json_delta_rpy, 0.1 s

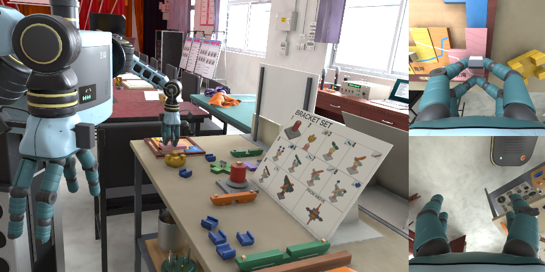R 268 -390 257, 0 0 -100, 0 100 0, 112, tips 19 -66 131, 19 66 131, -19 66 131, -19 -66 131. L 167 523 59, -3 0 -100, 54 -84 -2, 15, tips 19 14 131, 19 -17 131, -19 -6 127, -19 4 127. Base. Camera 535 -786 503, -16 94 -29, 98 19 6

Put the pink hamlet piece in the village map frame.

{"left": {"position": {"x": -0.2, "y": 0.1, "z": -2.3}, "rotation": {"roll": 0.0, "pitch": 0.2, "yaw": -0.2}, "grip": 0.01}}
